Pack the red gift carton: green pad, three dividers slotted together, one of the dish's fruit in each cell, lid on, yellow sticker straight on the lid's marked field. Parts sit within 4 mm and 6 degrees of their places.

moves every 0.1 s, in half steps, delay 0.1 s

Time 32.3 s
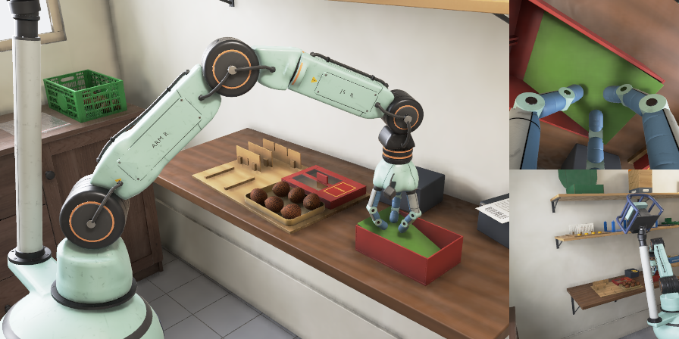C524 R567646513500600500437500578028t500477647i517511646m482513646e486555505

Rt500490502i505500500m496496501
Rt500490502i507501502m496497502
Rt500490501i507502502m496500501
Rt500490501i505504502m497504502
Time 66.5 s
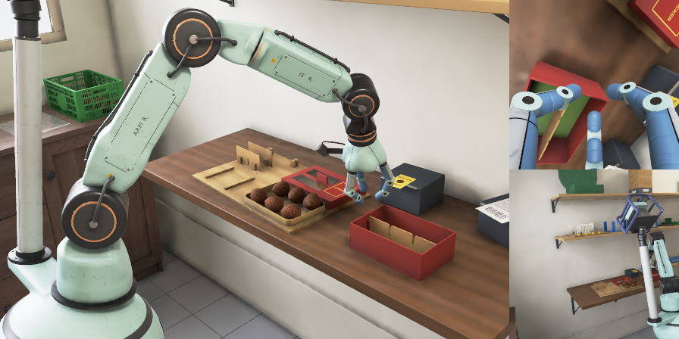C524 R554636533517596521576474560033t500475646i521512647m479513647e466539507

R439492586504504481500
R439492586505504485500
R439492586504504491500
R439494586505502497500
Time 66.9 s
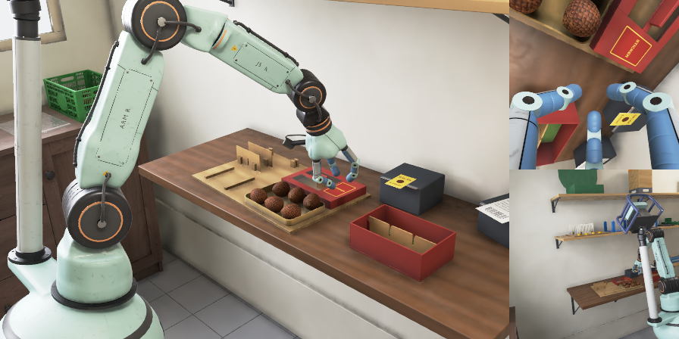C524 R541634552533592522573460556033t500475646i521512647m479512647e451532509

R441496585508500500500
R440496587509498504500
R440494587508498506500
R441494585508498506500
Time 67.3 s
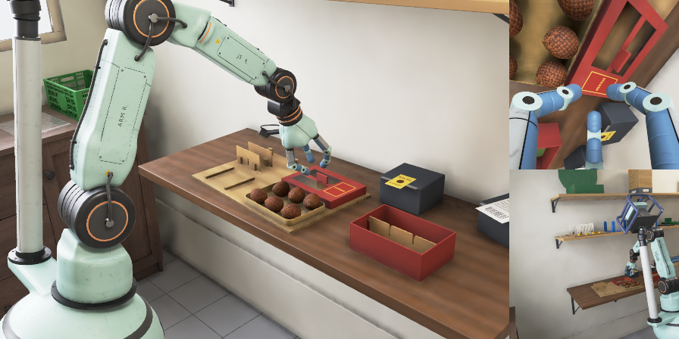C524 R527633570534590526573457553033t500475646i521512647m479512647e446531511

R439496586508498508500
R439498586507498511500
R442498587503498512500
R442498589501496514500
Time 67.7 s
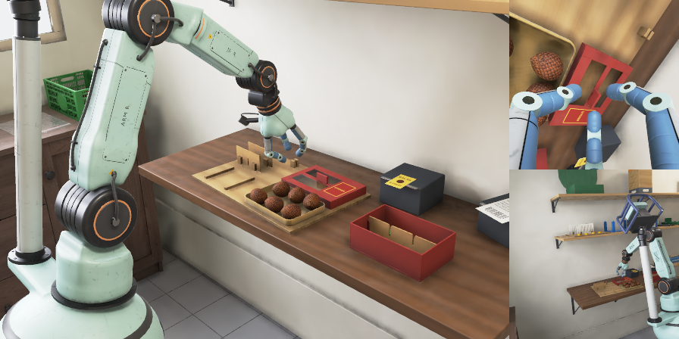C524 R512632591528591530575460552033t500475646i521512647m479512647e445532517

R442498587500496516500
R442500587497496521500
R442502587493496524500
R442502589491494525500
